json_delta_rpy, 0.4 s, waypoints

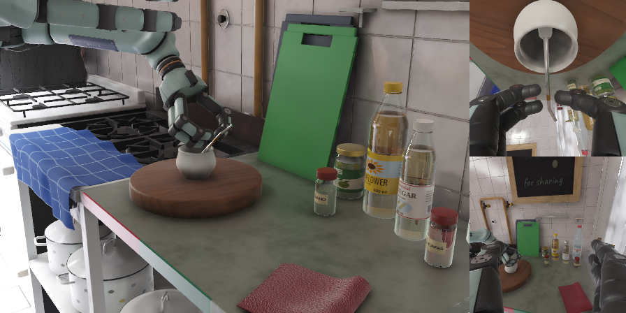R 560 86 427, 57 82 -7, 82 -57 -9, 152, tips 0 -92 177, 15 90 178, -15 90 178. L 585 526 137, 58 -40 -71, 56 83 -1, 20, tips 0 22 159, 15 -20 160, -15 -20 160. Camera 792 -493 429, -15 94 -30, 99 16 0

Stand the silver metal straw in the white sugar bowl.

{"right": {"position": {"x": -0.1, "y": -0.2, "z": 0.1}}, "left": {"position": {"x": -6.0, "y": 3.6, "z": 7.3}, "grip": 0.17, "thumb": {"thumb_x": 0.0, "thumb_y": 4.2, "thumb_z": -0.1}, "index": {"index_x": 0.0, "index_y": -5.4, "index_z": 0.1}, "middle": {"middle_x": 0.0, "middle_y": -5.4, "middle_z": 0.0}}}
